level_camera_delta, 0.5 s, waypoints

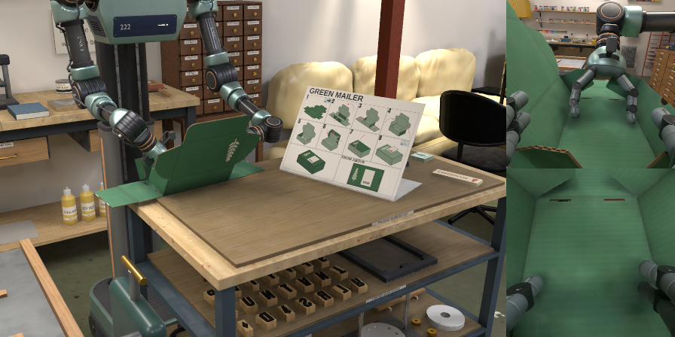R -230 603 1628, 53 78 33, 59 -6 -81, 96, tips 0 -58 146, 12 56 146, -12 56 147. L -120 527 1674, -79 10 -60, -60 1 80, 124, tips 0 71 145, 12 -70 146, -12 -70 147. Base. Camera 636, 0 33 94, 100 0 0

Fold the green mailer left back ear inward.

R497512500499500501485t500508501i500500500m500496501 L488508519504502503499t500499500i500500500m500500500 B500500500
